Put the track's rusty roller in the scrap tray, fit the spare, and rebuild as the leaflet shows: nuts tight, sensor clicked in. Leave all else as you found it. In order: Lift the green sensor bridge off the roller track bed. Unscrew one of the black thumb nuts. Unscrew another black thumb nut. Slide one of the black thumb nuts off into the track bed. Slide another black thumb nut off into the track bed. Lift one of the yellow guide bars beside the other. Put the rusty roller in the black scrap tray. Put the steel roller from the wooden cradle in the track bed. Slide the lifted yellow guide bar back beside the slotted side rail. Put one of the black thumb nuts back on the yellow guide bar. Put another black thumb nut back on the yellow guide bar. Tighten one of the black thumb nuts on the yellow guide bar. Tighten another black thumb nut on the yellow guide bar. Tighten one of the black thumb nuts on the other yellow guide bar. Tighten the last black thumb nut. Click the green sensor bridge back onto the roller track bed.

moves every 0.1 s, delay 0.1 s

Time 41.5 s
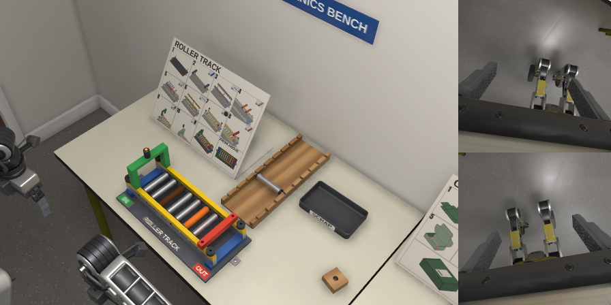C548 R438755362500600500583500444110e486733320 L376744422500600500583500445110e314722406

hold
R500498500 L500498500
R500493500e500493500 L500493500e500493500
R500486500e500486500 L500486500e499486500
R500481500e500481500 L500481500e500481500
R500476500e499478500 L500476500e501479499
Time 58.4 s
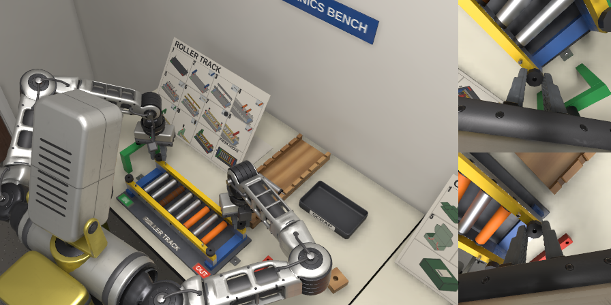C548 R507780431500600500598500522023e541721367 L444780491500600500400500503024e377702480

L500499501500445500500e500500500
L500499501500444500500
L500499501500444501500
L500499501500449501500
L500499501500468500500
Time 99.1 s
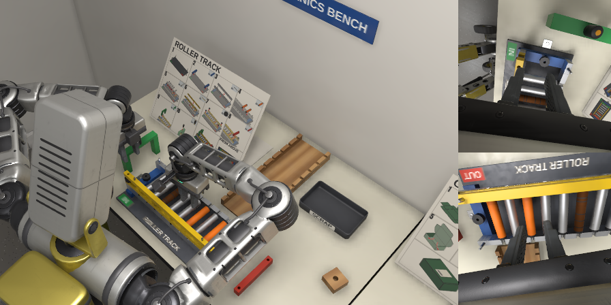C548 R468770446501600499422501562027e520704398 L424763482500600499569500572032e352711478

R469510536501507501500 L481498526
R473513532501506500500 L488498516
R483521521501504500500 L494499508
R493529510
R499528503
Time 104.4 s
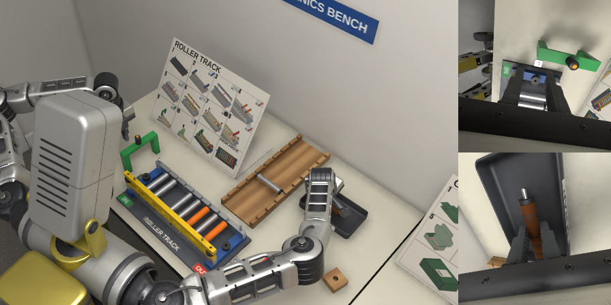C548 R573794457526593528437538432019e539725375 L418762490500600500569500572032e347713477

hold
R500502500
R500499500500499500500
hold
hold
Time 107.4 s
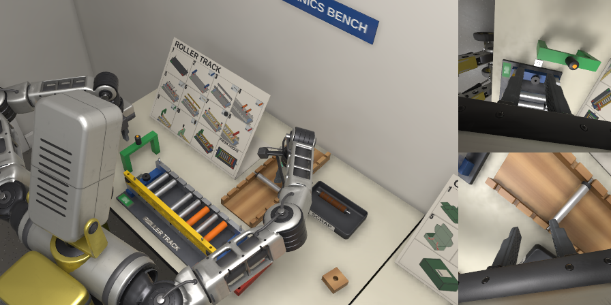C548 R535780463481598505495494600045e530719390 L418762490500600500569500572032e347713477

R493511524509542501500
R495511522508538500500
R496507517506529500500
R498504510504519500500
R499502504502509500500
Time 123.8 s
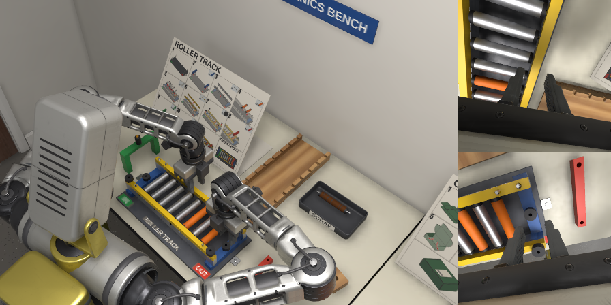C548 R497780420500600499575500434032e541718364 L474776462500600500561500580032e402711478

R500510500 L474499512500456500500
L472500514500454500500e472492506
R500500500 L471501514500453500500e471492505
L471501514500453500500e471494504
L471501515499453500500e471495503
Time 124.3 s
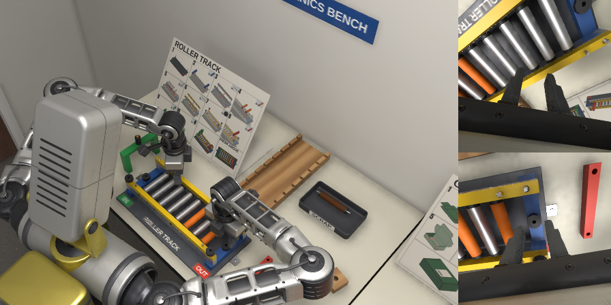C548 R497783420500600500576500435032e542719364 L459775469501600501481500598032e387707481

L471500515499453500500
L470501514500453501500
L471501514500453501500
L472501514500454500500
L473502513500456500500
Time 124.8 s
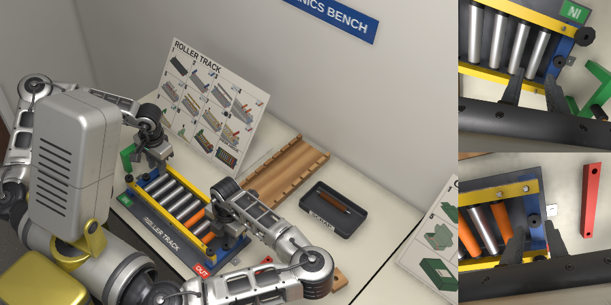C548 R497784420500600500576500435032e542719364 L443776477500600500412500547032e370706481

L479509510500466500500e481501498
L486515507500478501500
L494517503500489501500
L498515501500497500500
L500509500
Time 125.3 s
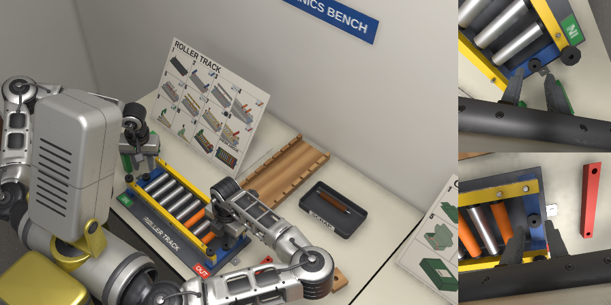C548 R497783420500600500576500435032e542719364 L434781481500600500400500504032e364708481

hold
hold
hold
R500505500 L500504500
R499510500 L500509500
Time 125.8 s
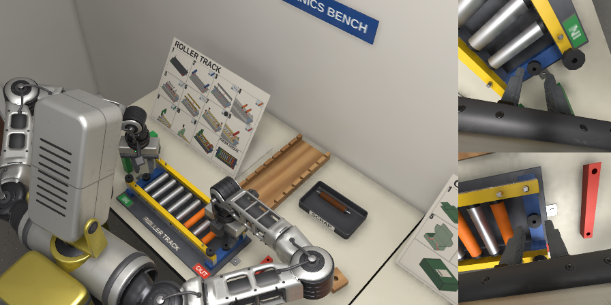C548 R497784420500600500576500435032e542719364 L434784481500600500400500504032e365709481

R499513501 L501514500
R500515501 L501515500
R500514500 L500513500
R500509500 L500510500
R500504500
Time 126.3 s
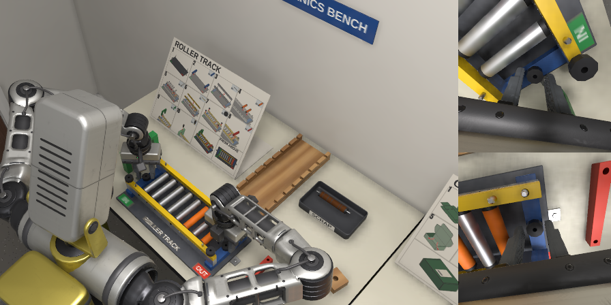C548 R497791421500600500576500435032e542723365 L435791481500600500400500504032e366712482

hold
L500500500
R500500500500500500482 L500500500500500500482
hold
hold
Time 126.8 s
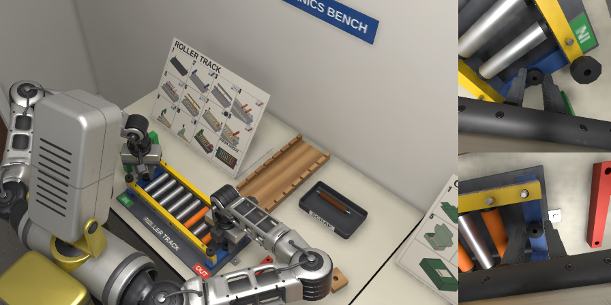C548 R497791420500600500576500435023e542723365 L435791481500600500400500504025e366712482

hold
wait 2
R500493500 L500493500
R500485500 L500486500
R500476500 L500476500
R502471502e500484496 L502471501
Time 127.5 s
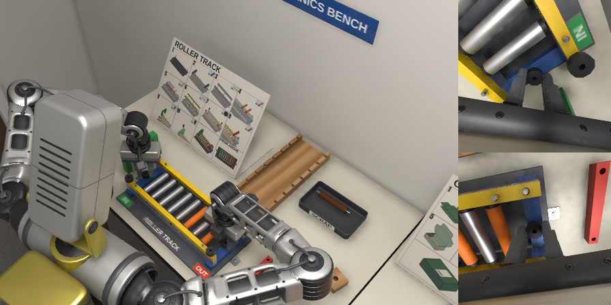C548 R497785421500600500576500435023e542720364 L435785481500600500400500504024e365710481

R509476509e499486499 L509475509
R517484517500500500500 L516484517
R521490521 L521490522e521493500
R521493520 L521494521e522497501
R514500514 L514500514e515501501
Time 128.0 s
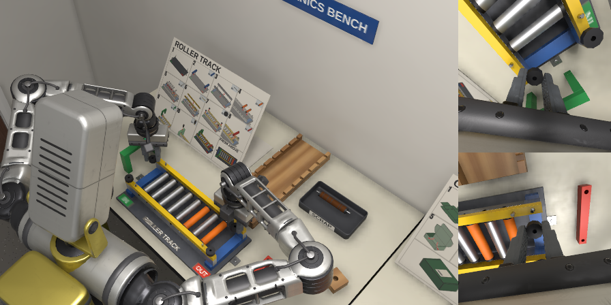C548 R506777429500600500576500435023e541716366 L443776489500600500400500504024e372707481

R506507507 L506507507
R502509503 L502508503
R501506501 L501506501
hold
hold
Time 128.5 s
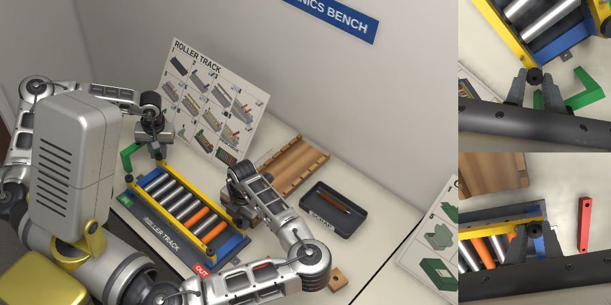C548 R507779431500600500576500435023e541718367 L444779492500600500400500504024e375708482

hold
hold
R500501500500521500500 L500501499500521500500
R500501500500543500500 L500501499500543500500
R500501500500551500500e500496499 L500501499500551500500
R500501500500552500500 L500501499500552500500
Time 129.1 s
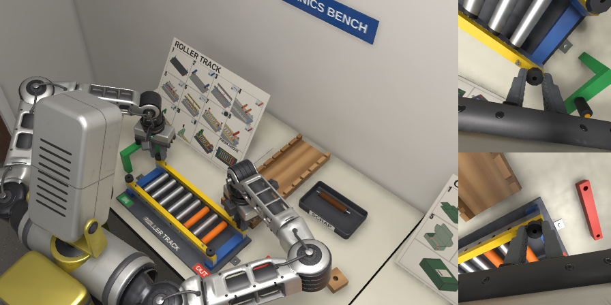C548 R507779431500600500535500406023e540717367 L444779492500600501414500551024e374710482

R500501500500552500500 L500501499500552501500
R500501500501552500500 L500501499500552501500
R500501500501552500500 L500501499500552500500e501503501
R500501500500552500500 L500501499500552500500
R500501500500552500500e499496501 L500501500500552500500
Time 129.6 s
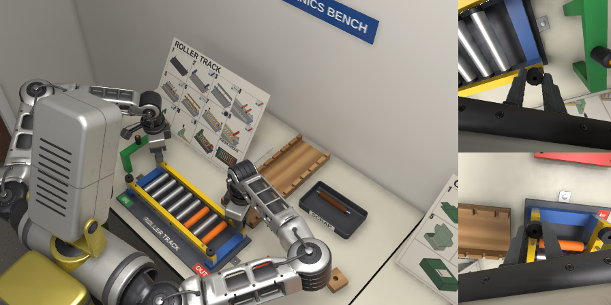C548 R507779431500600500450500413023e540716367 L445779492500600500485500599024e374712483

R500501500500552500500 L500501500500552500500
R500501500500552500500 L500501500500552500500
R500501500500552500500 L500501500500552500500e500501500
R500501500500552500500 L500501500500551500500
R500501500500552500500e499496501 L500501500500551500500
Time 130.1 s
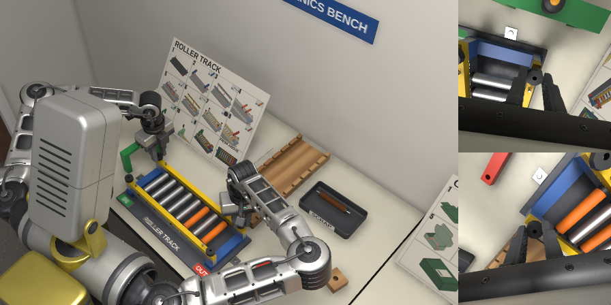C548 R507780431500600500400500493023e540715367 L444779491500600500573500568024e373714483

R500501500500552500500 L500501500500552500500
R500501500500552500500 L500501500501552500500
R500501500500552500500e499496501 L500501500501551500500
R500501500500552500500 L500501500500551500500
R500501500500551500500 L500501500500552500500
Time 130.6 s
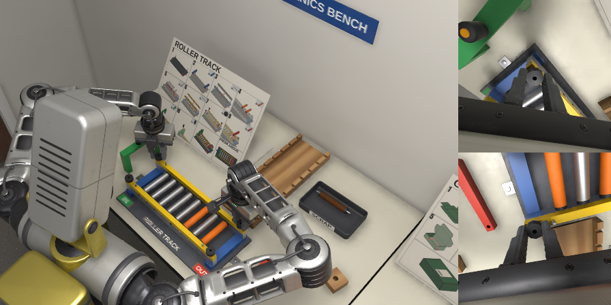C548 R507780431500600500447500585023e540713367 L444779491500600500595500469024e373716483

R500501500500551500500 L500501500500552500500
R500501500500552500500e499496501 L500501500500551500500e501501500
R500501500500552500500 L500501500500548500500
R500501500500552500500 L500501500500530500500
R500501500500548500500
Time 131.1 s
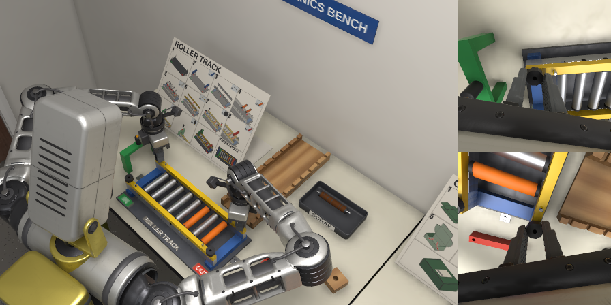C548 R507780431500600500531500595023e539711368 L444779491500600500542500409024e373717483

R500501500500530500500
R500501500500511500500 L500501500500500500500
hold
hold
R500501500500499500515 L500501500500500500515
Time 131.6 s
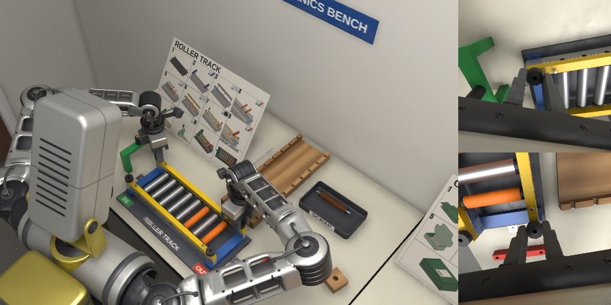C548 R507780431500600500564500577023e539711368 L444779491500600500539500408024e373717484

R500501500500499500509 L500501500500500500508
hold
hold
hold
hold
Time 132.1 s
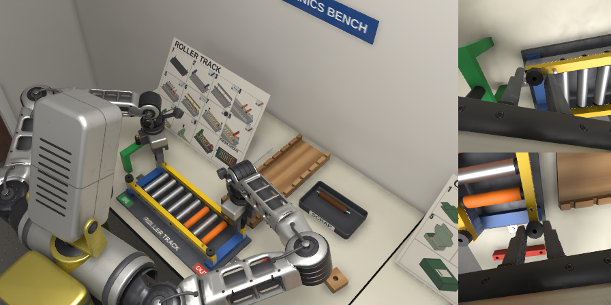C548 R507780431500600500564500577038e539711368 L444780491500600500539500408032e373717484

R500500500500500500500
hold
R500500500500496500500e499497500 L500500500500496500500
R500500500500477500500e499498501 L500500500500477500500
R500500500500458500500 L500500500500457500500
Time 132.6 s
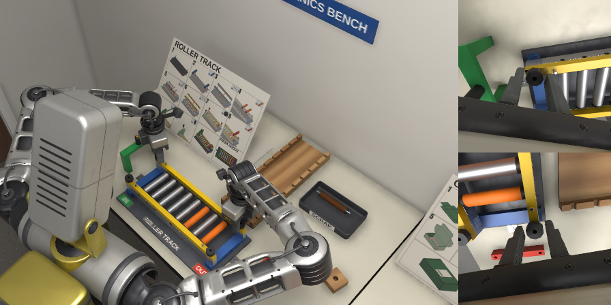C548 R507780431500600500558500581032e539711368 L444780491500600500545500411032e373717483

R500500500500449500500 L501500500500449500500
R500500500500447500500 L500500500500447500500e501494499
R500500500500446500500 L500500500500446500500
R500500500500446500500e500502501 L500500499500447500500
R500500500500446500500 L500500500500447500500
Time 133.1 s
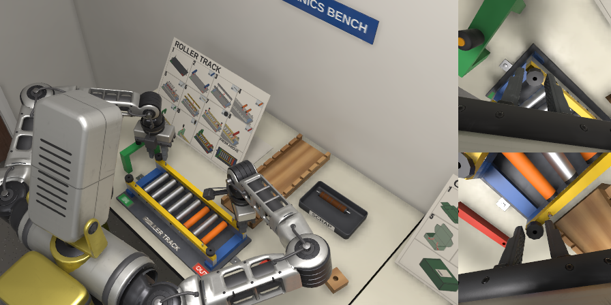C548 R507780431500600500466500594032e540713368 L444780491500600500599500487032e373715483

R500500500500447500500 L500500500500447500500
R500500500500447500500 L500500500500446500500
R501500500500447500500e500501499 L500500500500446499500e500496500
R500500500500446500500 L500500500500447499500
R500500500500446500500 L500500500500447500500
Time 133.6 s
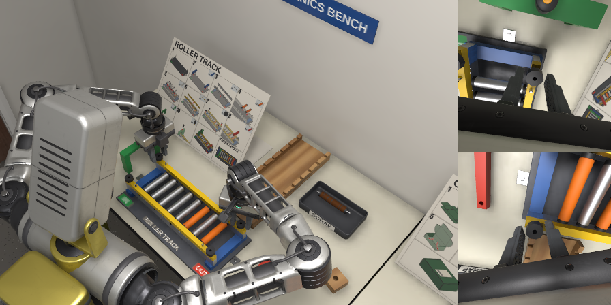C548 R507780431500600500401500511032e540714368 L444780491500600500556500583032e373713483

R500500500500447500500 L500500500500446500500
R500500500500447501500e500501499 L500500500500446500500e501494499
R500500500500446500500 L500500500500447500500
R500500500501446500500 L500500500500447500500
R500501500500447500500 L500500500500446500500
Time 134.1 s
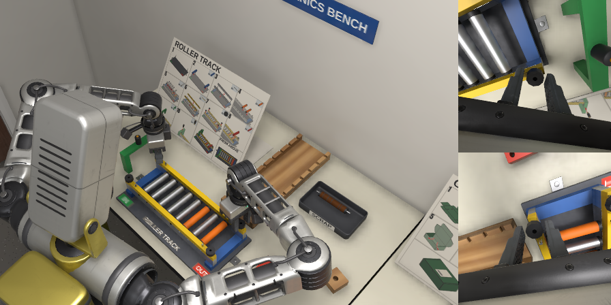C548 R507780431500600500430500428032e540715367 L444780491500600500469500595032e374712483

R500500500500447500500 L500500500500446500500e501495499
R500500500500447500500 L500500500500447500500
R500500500500447500500e500500500 L500500500500447500500
R500500500500446500500 L500500500500447500500
R500500500500446500500 L500500500500447500500e501493498
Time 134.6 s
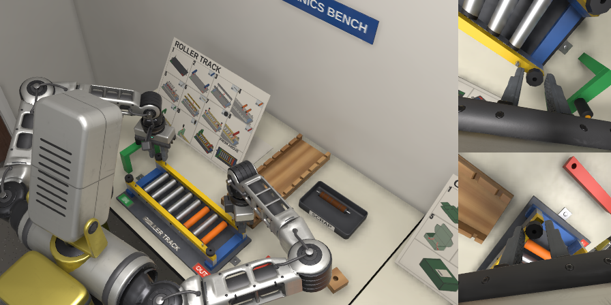C548 R507780431500600500523500403032e541717367 L444780491500600500403500525032e374710482

R500501500500447500500 L500500500500446500500
R500500500500447500500e500500500 L500500500500446500500
R500499500500446500500 L500500500500447500500
R500500500500446500500 L500500500500447500500
R500501500500447500500 L500500500500446500500
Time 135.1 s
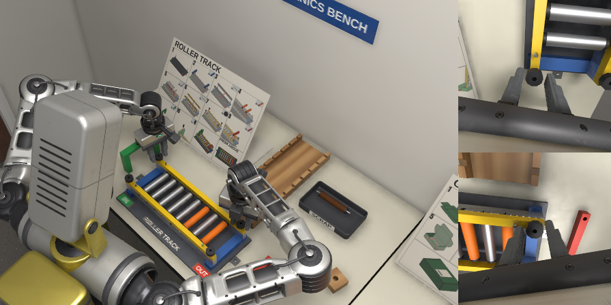C548 R507780431500600500598500478032e541719367 L444780491500600500435500424032e375706481

R500500500500451500500 L500500500500450500500e503492498
R500500500500469499500 L500500500500469500500
R500500500500489499500
R500500500500498500500
L500500500500500500500
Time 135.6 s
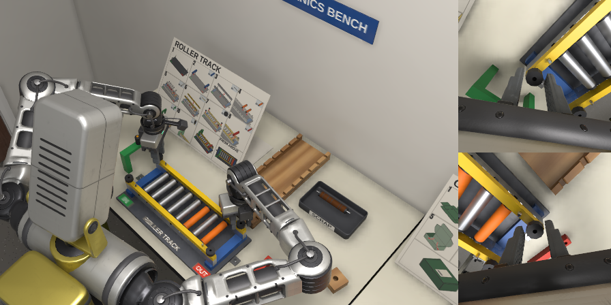C548 R507780431500600500597500525032e541719367 L444780491500600500477500403032e376704481

hold
R500500500500500500482 L500500500500500500482
hold
hold
hold
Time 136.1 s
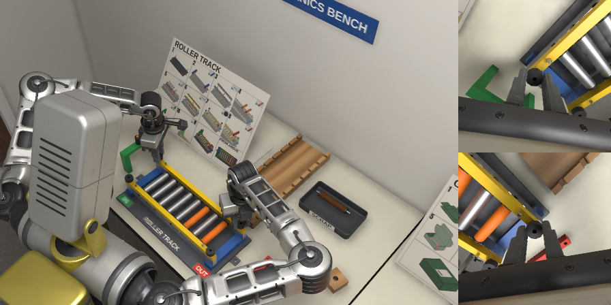C548 R507780431500600500597500525024e541719367 L444780492500600500478500403023e376704481

R500500500500504500500 L500500500500504500500
R500500500500523500500 L500500500500523500500
R500500500500543500500e499496501 L500500500500543500500
R500500500500551500500 L500500500500552500500
R500500500500553500500 L500500500500553500500
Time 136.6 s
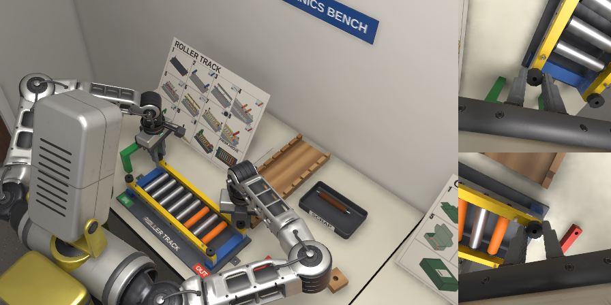C548 R507780431500600500598500482024e541719367 L444780491500600500438500421023e375705481

R500500500500554500500 L500500500500553500500
R500500500500554500500e499496500 L500500500500554500500e499503501
R500500500500554500500 L500500500500554500500
R500500500500553500500 L500500500500554500500
R500500500500553500500 L500500500500554500500
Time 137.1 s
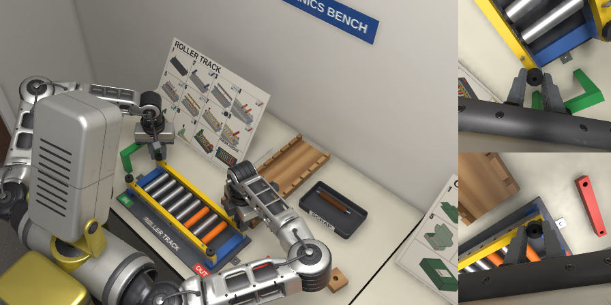C548 R507780431500600500528500404024e541717367 L444780491500600500402500520023e374709482

R500500500500554500500e500496499 L500500500501553500500
R500500500500554500500 L500500500501553500500
R500500500500554500500 L500500500500554500500e500501500
R500500500500553500500 L500500500500554500500
R500500500500553500500 L500501500500554500500
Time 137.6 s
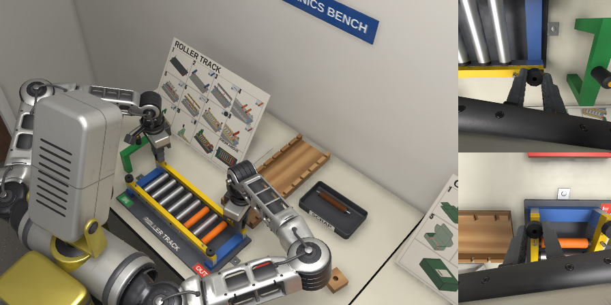C548 R507780431500600500434500425024e540716367 L444780491500600500465500594023e374711482

R500500500500554500500e500496499 L500501500500554500500
R500500500500554500500 L500501500500554500500
R500500500500553500500 L500501500500554500500
R500500500500553500500 L500501500500553500500
R500501500500554500500e499495500 L500501500500553500500e500500500
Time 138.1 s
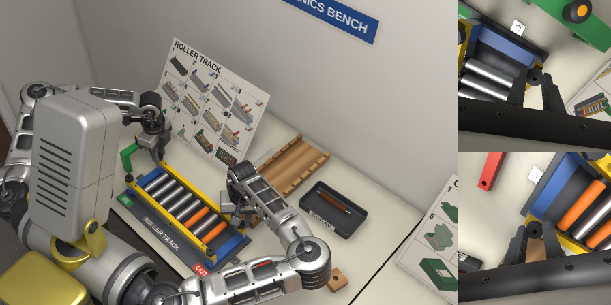C548 R507780431500600500400500506024e540715367 L444780492500600500553500585023e373714483

R500501500500554500500 L500501499500554500500
R500501500500554500500 L500501499500554500500
R500501500500554500500 L500501499500554500500
R500501500500553500500 L500501499500554500500
R500501500500553500500e499496501 L500501499500554500500
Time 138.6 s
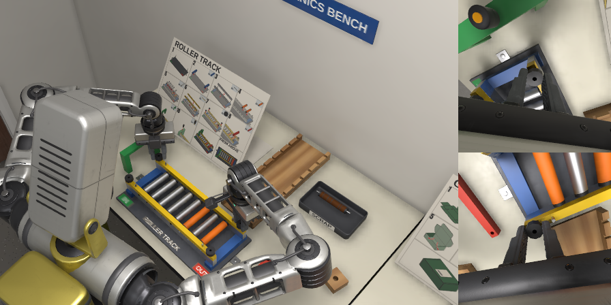C548 R507780431500600500462500592024e540713368 L444780492500600500599500490023e373716483

R500501500500554500500 L500501499500554500500
R499501500500554500500 L500501499500554500500e499500500
R499501500500553500500 L500501499500554500500
R499501500500550500500e499495500 L500501499500550500500
R500501500500531500500 L500501500500531500500
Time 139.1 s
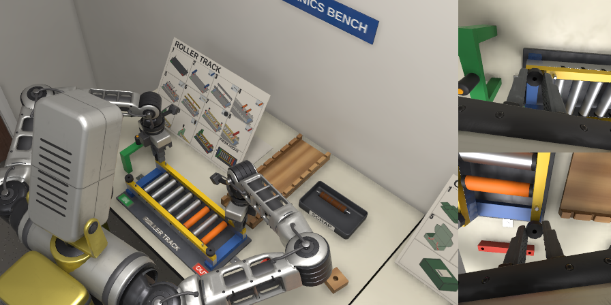C548 R507780431500600500556500583024e539711368 L444780492501600500546500411023e373717483

R500501500500511500500 L500501500500511500500
hold
hold
R500501500500499500514 L500501500500500500514
R500501500500499500508 L500501500500500500509
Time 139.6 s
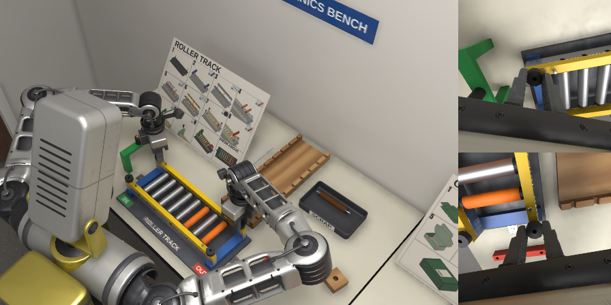C548 R507780431500600500564500576024e539711368 L444780492501600500537500407023e373717483

hold
hold
R500499500500496500500 L500499500500496500500
R500499500500478500500 L500499500500477500500
R500500500500458500500 L500500500500457500500
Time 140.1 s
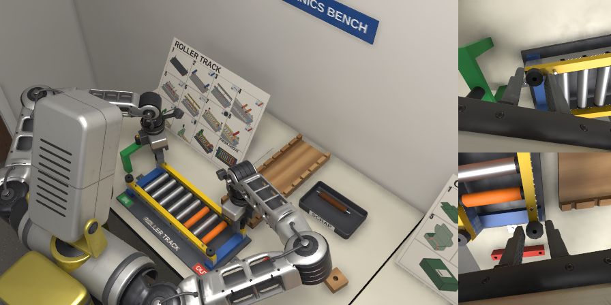C548 R507780431500600500559500581032e539711368 L444780491500600500543500410032e373717483

R500500500500448500500 L500500500500449500500
R500500500500447500500e501502499 L500500500500447500500e501495499
R500500500500447500500 L500500500500446500500
R500500500500446500500 L500500500500447500500
R500500500500446500500 L500500500500447500500
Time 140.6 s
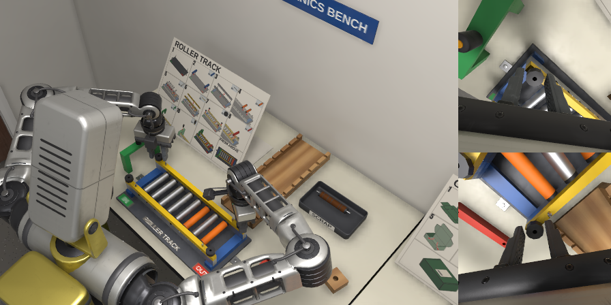C548 R507780431500600500467500594032e540713368 L444780491500600500599500484032e373716483

R500500501500447500500e500501500 L500500500500446500500e501496500
R500500500500447500500 L500500500500446500500
R500500500500446500500 L500500500500447499500
R500500500500446500500 L500500500500447500500e500495499
R500500500500447500500 L500500500500446500500
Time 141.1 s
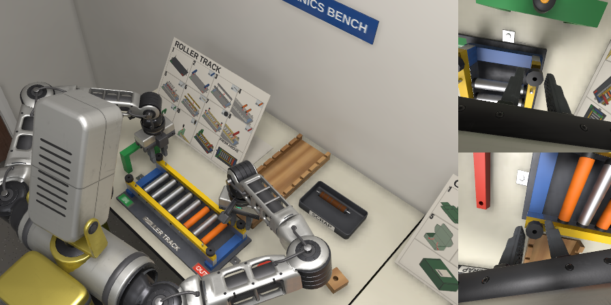C548 R507780431500600500401500512032e540715367 L444780491500600500558500581032e373714483

R500500500500447500500e500500500 L501500500500446500500
R500500500500447500500 L500500500500447500500
R500500500500446500500 L500500500500447500500
R500500500500446500500 L500500500500447499500
R500500500500447500500 L500500500500446500500e500495499
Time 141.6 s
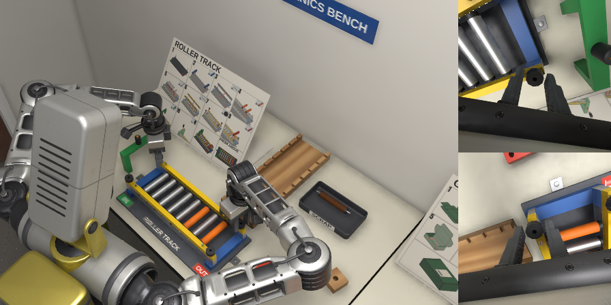C548 R507780431500600500430500429032e540716367 L445780491500600500472500596032e374712483

R500500500500447500500 L499500500500446500500
R500500500500447500500e500500500 L500500500500447500500
R500500500500447500500 L500500500500447500500
R500500500500446500500 L500500500500447500500e502492498
R500500500500446500500 L500500500500446500500
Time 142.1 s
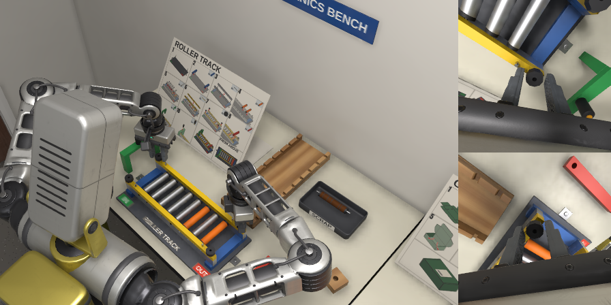C548 R507780431500600500532500405032e541717367 L444780491500600500402500517032e374709482

R500499500500447500500 L500500500500446500500
R500500500500447500500e500500500 L500500500500447500500
R500500500500446500500 L500500500500447500500
R500500500500446500500 L500500499500447500500
R500500500500447500500 L500500500500446500500
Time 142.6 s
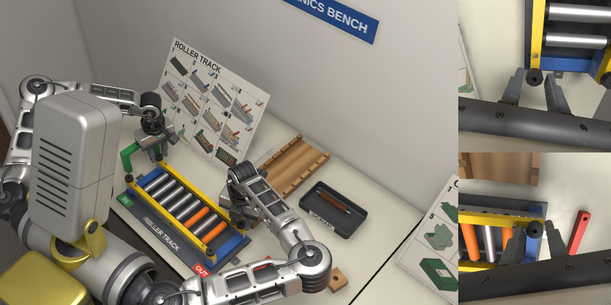C548 R507780431500600500595501467032e541718367 L444780491500600500426500433032e375707482

R500500500500451499500e500500501 L500500500500450500500e503493498
R500500500500469499500 L500500500500469500500
R500500500500488500500
hold
L500500500500500500500
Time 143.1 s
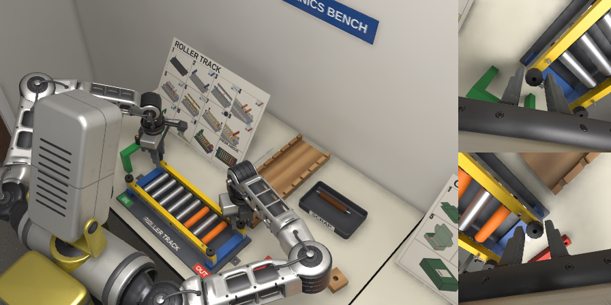C548 R507780431500600500597500525032e541719367 L444780491500600500475500403032e376705481

R500500500500501500482 L500500500500500500482
hold
hold
hold
R500500500500504500500 L500500500500504500500
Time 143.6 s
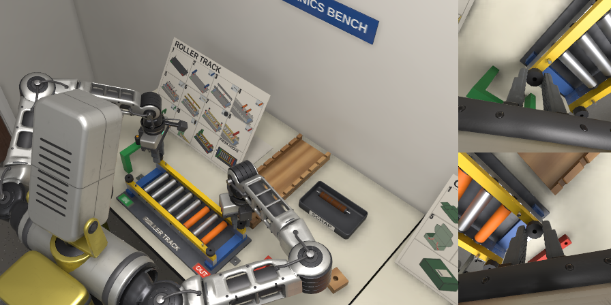C548 R507780431500600500597500524025e541719367 L444780492500600500475500403024e376705481

R500500500500522500500 L500500500500522500500
R500500500500542500500 L500500500500542500500
R500500500500552500500e499496501 L500500499500552500500
R500500500500554500500 L500500499500553500500
R500500500500553500500 L500500500500553500500e499503501
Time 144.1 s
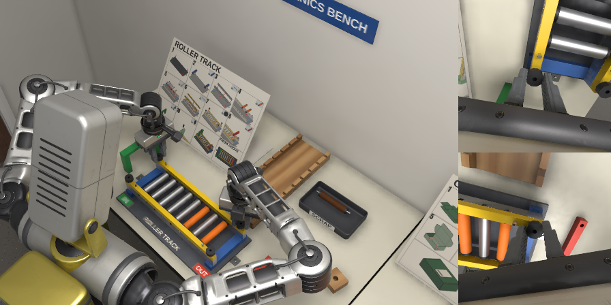C548 R507780431500600500593500462025e541718367 L444780491500600500423500437023e375707482

R500500500500553500500 L500500500500554500500
R500500500500554500500 L500500500500554500500
R500500500500554500500 L500500500500553500500
R500500500500553500500e499496501 L500500500500553500500
R500500500500553500500 L500500500500554500500
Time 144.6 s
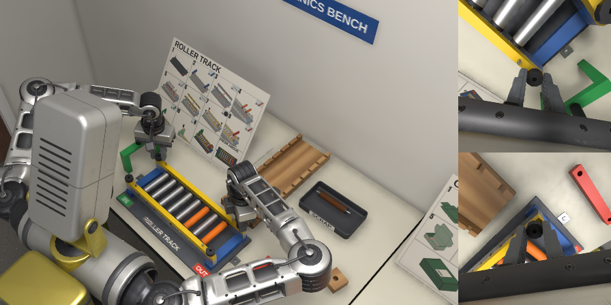C548 R507780431500600500508500400025e540717367 L444780491500600500409500541023e374710482

R500500500500554501500 L500500500500554500500e499501500
R500500500500554501500 L500500500500553500500
R500500500500554500500 L500500500500553500500
R500500500500553500500e499495501 L500500500500554500500
R500500500500553500500 L500500500500554500500
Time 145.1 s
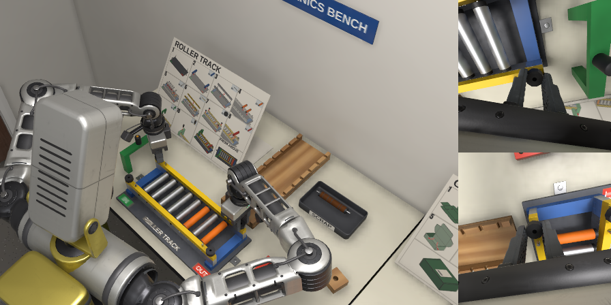C548 R507780431500600500420500440025e540716367 L444780491500600500486500599023e374712483

R500500500500554500500 L500500500500553500500
R500500500500554500500 L500500500501553500500
R500500500500553500500 L500500500501554500500
R500500500500553500500e499495501 L500500499500554500500e500501500
R500500500500554500500 L500500499500553500500
